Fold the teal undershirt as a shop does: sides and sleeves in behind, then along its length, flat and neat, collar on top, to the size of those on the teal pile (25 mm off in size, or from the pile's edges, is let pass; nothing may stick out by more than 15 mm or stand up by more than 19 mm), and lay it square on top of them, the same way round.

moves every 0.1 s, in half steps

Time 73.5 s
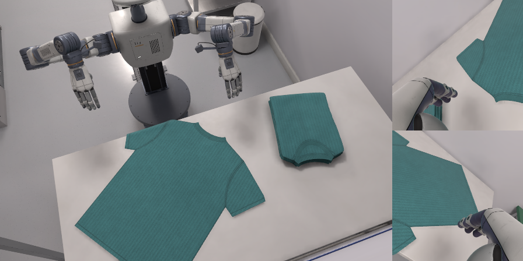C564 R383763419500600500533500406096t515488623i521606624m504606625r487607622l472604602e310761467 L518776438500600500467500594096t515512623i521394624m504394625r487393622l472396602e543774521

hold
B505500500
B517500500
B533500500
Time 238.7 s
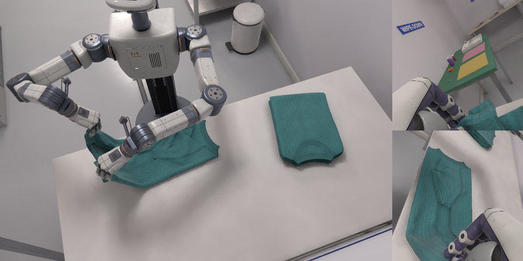C564 R382775388482598491598518497000t513539625i525548625m504550625r487547622l472549609e308761429 L402775342461591484575541552000t514461625i520446626m504447627r487453622l472451609e503762409

R466500514500508500500 L451500509500508500500e462494495 B500500521
R468500515500508500500 L453500507498508500500 B500500521
R470498513500508500500 L457498508498508500500 B500500520
R471498512500508500500 L459498509500508502500 B500500518
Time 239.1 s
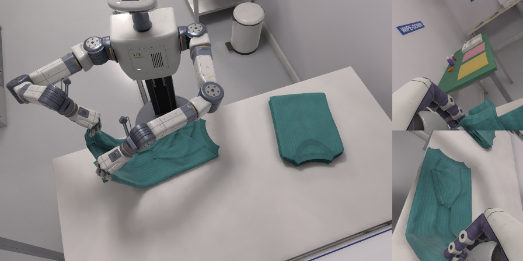C564 R382775388482598491598518497000t513539625i525548625m504550625r487547622l472549609e308762427 L402775342462591483575541552000t514461625i520446626m504447627r487453622l472451609e501761412

R471500512500508500500 L461500507500508502500 B500500517
R472500512500506500500 L462500505500506500500 B500500516
R475500510500506500500 L464500506500506500500 B500500516
R477500509500506500500 L468500507500506500500 B500500515
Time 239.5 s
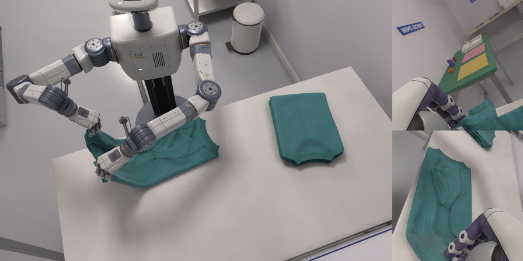C564 R382775388482598491598518497000t513539625i525548625m504550625r487547622l472549609e308763427 L402775342461590483575542552000t514461625i520446626m504447627r487453622l472451609e498762415

R480500508500506500500 L472500506500504500500 B500500513
R482500508500506500500 L474500504500504500500 B500500512
R482500508 L474498504500504500500 B500500511
R484500507500504500500 L476500505500504500500 B500500510
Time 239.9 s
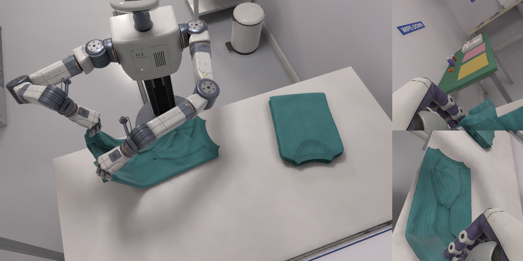C564 R382775388482598491598518497000t513539625i525548625m504550625r487547622l472549609e308763427 L402775342461591483575542552000t514461625i520446626m504447627r487453622l472451609e496762417

R486500505 L483500504500504500500 B500500508
R488500505 L485500503 B500500507
R491500504500502500500 L487500501500502500500 B500500506
R493500503 L489500502 B500500504
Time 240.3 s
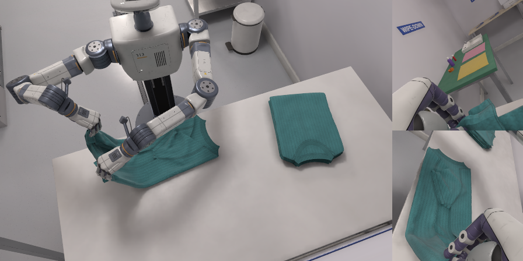C564 R382775388482598491598518497000t513539625i525548625m504550625r487547622l472549609e308763427 L402775342461591483575542552000t514461625i520446626m504447627r487453622l472451609e495762418

R496500501 L494500501 B500500503
R498500501
hold
hold
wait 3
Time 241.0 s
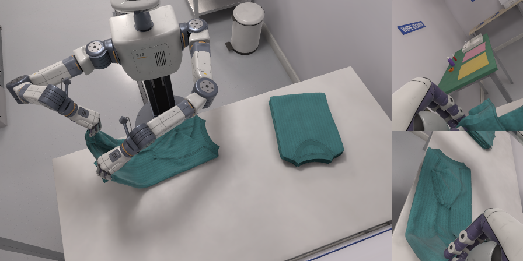C564 R382775388482598491598518498000t513539625i525548625m504550625r487547622l472549609e308763427 L402775342461591483574542552000t514461625i520446626m504447627r487453622l472451609e495762418

R507496504 L509496504
R517492506 L519490507500500502500e524492502
R530486511 L530484511499500504500e542482506
R541482516500500502500 L539482516499500504500e550488508
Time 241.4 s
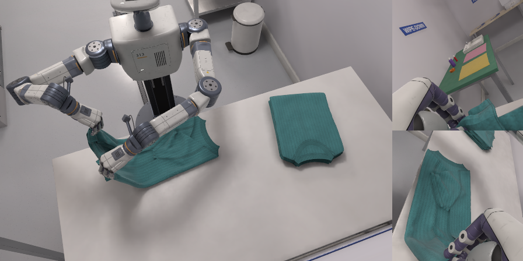C564 R385774388482598491598518497000t513539625i525548625m504550625r487547622l472549609e309762424 L404774343460590483574542552000t514461625i520446626m504447627r487453622l472451609e500760419

R549478520 L549480520497500503500e561494512
R555478521 L557478522499500506500
R556482524 L560482523499500506500
R558488524500500502500 L558488522499500504500
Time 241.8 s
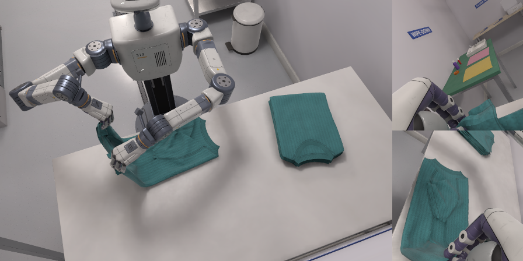C564 R397769394481598491598519497000t513539625i525548625m504550625r487547622l472549609e316760416 L417769348457588481572546552000t514461625i520446626m504447627r487453622l472451609e513760422

R558494524 L558494522499500504500
R558498522500500502500 L558498524499500506500
R558500524 L560500524499500506500
R560500524500500502500 L560500524499500504500
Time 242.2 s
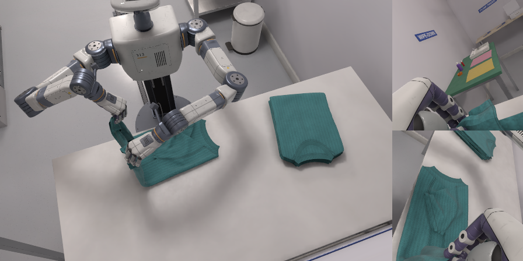C564 R409768399480597490598520497000t513539625i525547625m504550625r487547622l472549609e326757407 L429768353454586480570550551000t514461625i520446626m504447627r487453622l472451609e526764427

R560500524500500502500 L560500524499500504500
R560500526500500502500e552474469 L558500526499502506500
R558500526500500502500 L558500526499502506500
R558500524500500502500 L558502524497500503500
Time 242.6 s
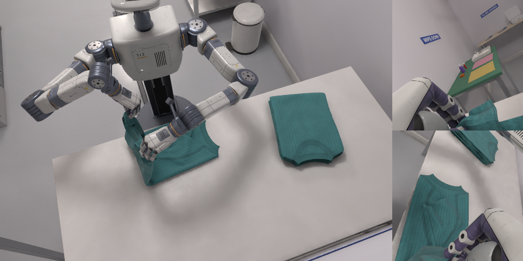C564 R422768404478597490597522497000t513539625i525547625m504550625r487547622l472549609e337753400 L442768359451584479569553550000t514461625i520446626m504447627r487453622l472451609e537769434

R560504524497500503500 L558504524t503476490
R560508524496500507500 L558508524500500502500
R558514526496500507500 L558514524499500504500
R558520524496500507500 L558522524
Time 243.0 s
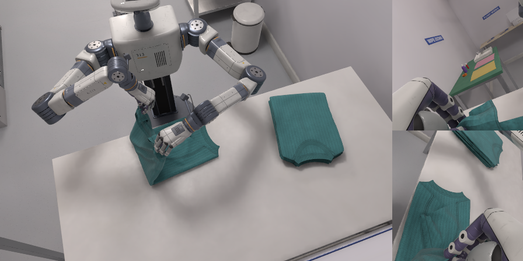C564 R435770410473596488596527497000t513539625i525547625m504550625r487547622l472549609e352748394 L454770364449583477567555550000t514461625i520446626m504447627r487453622l472451609e546773442

R556524524496500507500 L556524524501502502500e535524541
R554526523496500507500 L555526521500502502500e535520543
R554528523496500509500 L553528521500500502500
R552530523496500509500 L550528522500500502500
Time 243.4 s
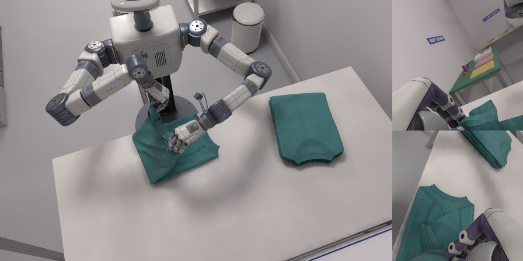C564 R445775414468594485595532496000t513539625i525547625m504550625r487547622l472549609e367745391 L465775368448582477567556549000t514461625i520446626m504447627r487453622l472451609e554778452

R552532523496500509500 L550530522
R551534520495500511500 L549534520500500502500
R549536520495500511500 L547538519
R547540519495500511500 L545540519
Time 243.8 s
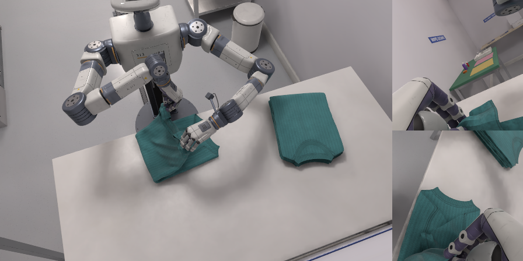C564 R456782419460590482592540494000t513539625i525547625m504551625r487547622l472549609e383744391 L475782373447581476566557549000t514461625i520446626m504447627r487453622l472451609e559784461

R541540518496500509500 L541538516
R535534517496500509500e553494509 L534534514
R526526512496498507500 L524528510
R517518508 L517518508500500502500
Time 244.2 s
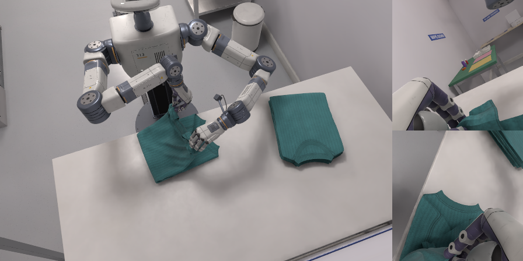C564 R465790422453585479588547493000t513540625i525548625m504551626r487547622l472549609e395744392 L484790377447581476566557549000t514461625i520446626m504447627r487453622l472451609e561788468

R508510502500500500500 L509510504
R502504500 L502504500
hold
hold
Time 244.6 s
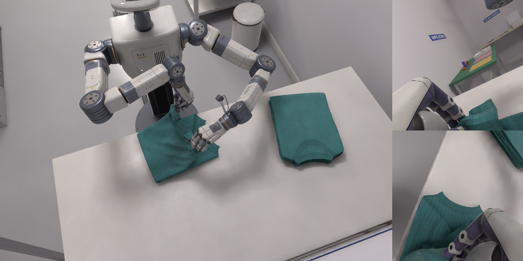C564 R466791423452585479588547493000t513540625i525548625m504551626r487547622l472549609e396744392 L485792377446581476565558549000t514461625i520446626m504447627r487453622l472451609e562789469

hold
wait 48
R504506501500500502500 L504504501
R507512504497500503500 L507510504e504496507
R511518505497500505500 L511520505
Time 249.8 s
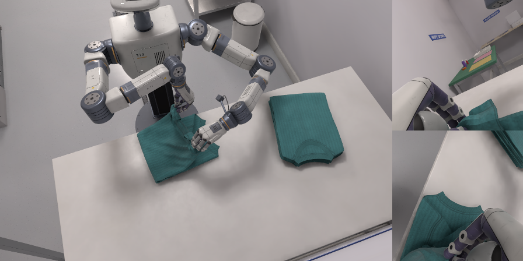C564 R466793423451585478587548493000t513540624i525548625m504551626r487547622l472549609e398745393 L486793377446581476565558549000t514461625i520446626m504447627r487453622l472451609e562789470

R517524508496500507500 L515526506
R519532509496500509500 L517532506500500502500
R520538509496500509500 L519534509
R519538509496500509500 L519536509
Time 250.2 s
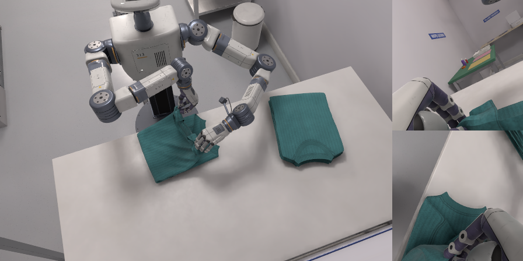C564 R470799425446581476584553491000t513540624i525548625m504551626r487547622l472549609e405746394 L489799379446580476565558549000t514461625i520446626m504447627r487453622l472451609e563792473

R519538509496500509500 L519536509
R517538508496500509500 L517538508
R516538510496500509500 L517538508500500502500
R516540510496500509500 L515540508
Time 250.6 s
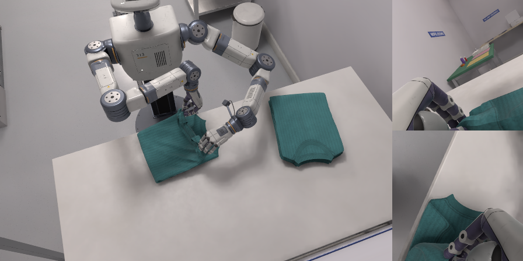C564 R473806426441576474580559490000t513540624i525548625m503551626r487547622l472549609e413749397 L493806380445580476565559549000t514461625i520446626m504447627r487453622l472451609e563795477

R516540510496500509500 L515540506
R515540508496500507500 L515540506
R513540507496500507500e528532511 L513538507e500508510
R511540505496500507500e525546508 L509540506500500498500e500506508
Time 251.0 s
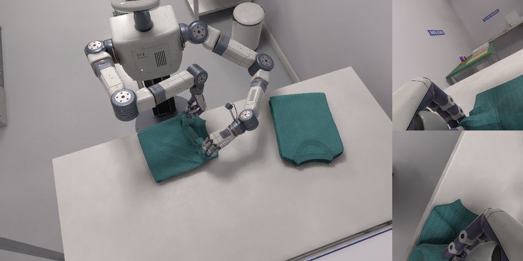C564 R476816428436571471576564488000t513540624i525548625m503551626r487547622l472549609e421754400 L496816382445580476564559549000t514461625i520446626m504447627r487453622l472451609e562799481

R509540504499500506500e524542510 L507540504501500496500
R507538504499500506500e515544506 L505538503503500497500
R507532504e513546505 L505532503503500497500
R503526503498500501500e507532504 L503524503
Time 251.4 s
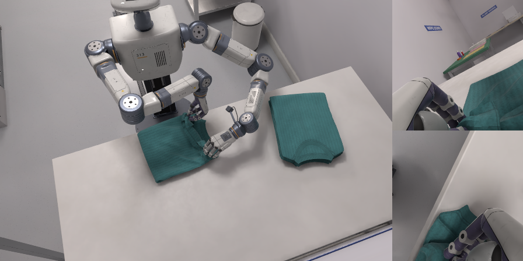C564 R478823429433568471573567487000t513541624i525548625m503551626r487547622l472549609e424764401 L497823383446581477566557549000t514461625i520446626m504447627r487453622l472451609e562800482

R502518500 L501516502500500498500
L502506500
R500502500 L500502500
hold
hold
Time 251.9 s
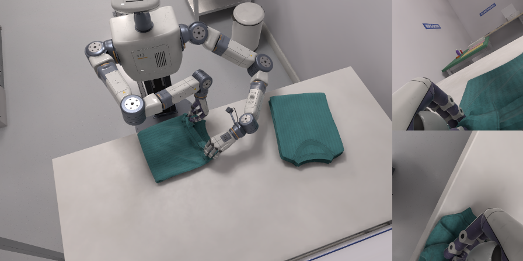C564 R478826429432567470573567486000t513541624i525548625m503551626r487547622l472549609e425766402 L498826383447582477566556550000t514461625i520446626m504447627r487453622l472451609e562801482

hold
hold
hold
hold
hold
hold
hold
R500500500500500502500
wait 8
Rt504512495i496496498m501500498r499507501l498507502 Lt502486494i500505497m500501497r499493501l498493501
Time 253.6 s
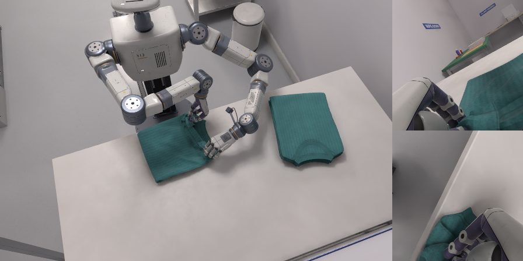C564 R478826429432567470572568486000t513541624i525548625m503551626r487547622l472549609e425766402 L498826383447582477566556550000t514461625i520446626m504447627r487453622l472451609e562801482

Rt503491500i498513502m500512500r499518502l497518503 Lt501508499i501487500m500485500r498479502l497478502
Rt503473500i497531501m500524500r499531500l499530501 Lt501525500i500480500m500472500r499468501l499470501
Rt504470501i500534501m500527500r500523499 Lt500529500i500476499m500477499r501477500l503478500
Rt501478500i499522498m500518499r502512498 Lt500521500i500483499m500485498r502490498l503486498
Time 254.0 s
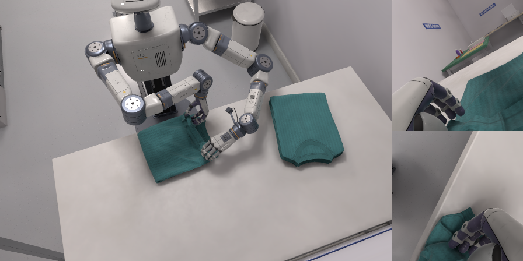C564 R478826429432567470572568486039t515520625i522572627m504573626r486575623l470576611e425766402 L498826383447582477566556550041t515480625i521427626m504422626r486424623l471423611e562801482

Rt500492499i499510498m500509499r501508499l502508498 Lt500508500m500496499r502493498l502492498
Rt500499500 Lr501495499
Rr500504500
hold
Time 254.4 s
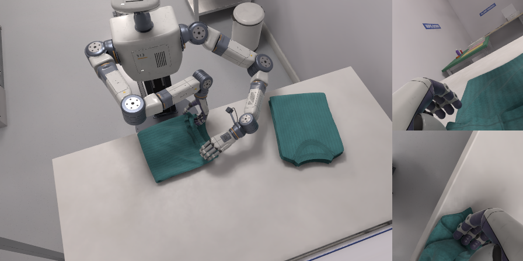C564 R478826429432567470572568486056t515512625i521582625m504582625r487582622l472584609e425766402 L498826383447582477566556550056t515489625i521418625m504418625r488418622l473415609e562801482

hold
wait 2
R502500500502500499500 L500498500501500496500
R502498500503498497500 L500498500502500492500
R502496500503498495500 L498496500501500486500
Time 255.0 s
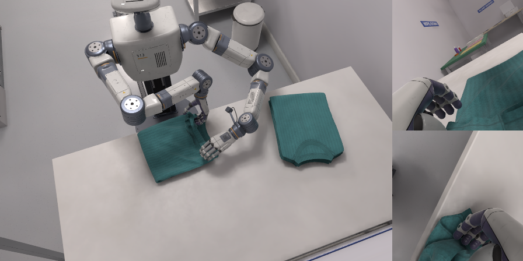C564 R479826429433568470574567488056t515512625i521582625m504582625r487582622l472584609e425766401 L498826383451584478568553550056t515489625i521418625m504418625r488418622l473415609e562800481

R502494500505498495500 L496494499502500482500
R502492500508498494500 L496490499503498478500
R500490500508498492500 L496492499506498477500
R500488500508498492500 L496492499506500475500e505462481
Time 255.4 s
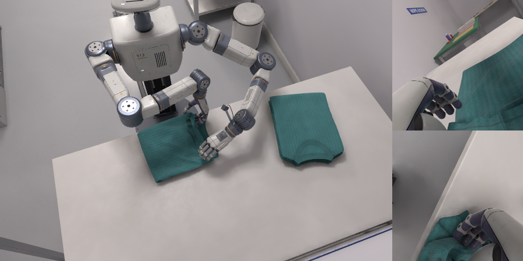C564 R479824430437573473577563492056t515512625i521582625m504582625r487582622l472584609e422766400 L498824383465592480576540552056t515489625i521418625m504418625r488418622l473415609e564795479

R500488498508498492500 L496490499506502475500
R499488498508498492500 L496490499510502476500
R497486497508498492500 L496492499514502477500
R497482495508498492500 L495490497514502477500
